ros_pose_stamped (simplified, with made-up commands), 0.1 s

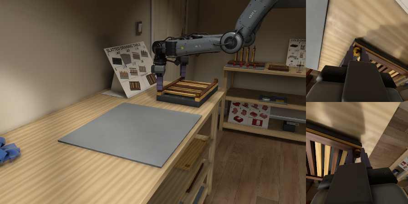R 512 -147 77, 0 0 -100, 39 -92 0, 23. L 560 180 77, 1 0 -100, 20 -98 0, 23. Base. Camera 138 1503 469, 31 -89 -32, -94 -33 0
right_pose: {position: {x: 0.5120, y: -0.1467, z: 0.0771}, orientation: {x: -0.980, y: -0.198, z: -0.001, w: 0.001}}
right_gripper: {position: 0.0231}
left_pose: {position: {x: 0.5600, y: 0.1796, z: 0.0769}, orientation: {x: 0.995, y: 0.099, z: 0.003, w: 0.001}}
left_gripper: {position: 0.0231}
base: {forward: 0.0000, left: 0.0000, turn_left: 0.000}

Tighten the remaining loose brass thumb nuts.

right_pose: {position: {x: 0.5109, y: -0.1469, z: 0.0771}, orientation: {x: -1.000, y: 0.032, z: -0.001, w: 0.001}}
right_gripper: {position: 0.0001}
left_pose: {position: {x: 0.5589, y: 0.1795, z: 0.0779}, orientation: {x: 0.991, y: -0.134, z: 0.001, w: -0.002}}
left_gripper: {position: 0.0001}
base: {forward: 0.0000, left: -0.0001, turn_left: 0.000}
